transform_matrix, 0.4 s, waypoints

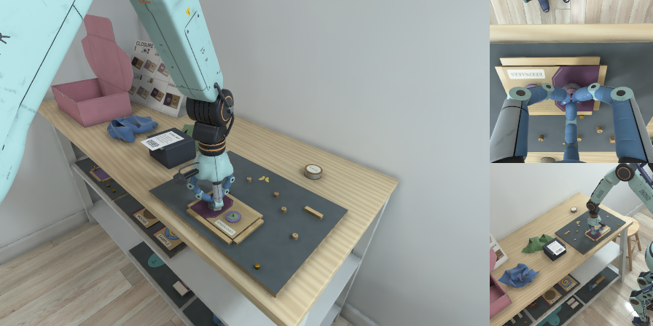R 444 2 41, 0 0 -100, 76 65 0, 16, tips 0 -17 133, 14 8 133, -14 8 133. Base. Camera 3 -250 483, 78 31 -54, 39 -92 3
matrix: -0.645 0.764 0.000 0.444 0.764 0.645 0.001 0.002 0.001 0.000 -1.000 0.041; gripper: 0.016; thumb: 0.000 -0.017 0.133; index: 0.014 0.008 0.133; middle: -0.014 0.008 0.133
base: 0.000 0.000 0.000

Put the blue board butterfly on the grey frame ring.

matrix: -0.633 0.774 0.000 0.446 0.774 0.633 0.001 0.002 0.001 0.000 -1.000 0.033; gripper: 0.001; thumb: 0.000 -0.014 0.131; index: 0.010 0.006 0.130; middle: -0.010 0.006 0.130
